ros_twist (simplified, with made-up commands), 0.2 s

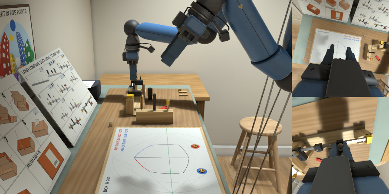R 592 -320 116, 0 0 -100, -1 -100 0, 20. L 458 257 320, 59 0 -81, 0 -100 0, 40. Base. Camera 491 1032 475, 3 -95 -32, -100 -3 -1

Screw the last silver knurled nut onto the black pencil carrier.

right_twist: {linear: {x: 0.000, y: 0.000, z: 0.000}, angular: {x: -0.04, y: 0.00, z: -2.20}}
right_gripper: {position: 0.000}
left_twist: {linear: {x: 0.000, y: 0.000, z: 0.000}, angular: {x: 0.00, y: 0.00, z: 0.00}}
left_gripper: {position: 0.040}
cmd_vel: {linear: {x: 0.000, y: 0.000}, angular: {z: 0.00}}
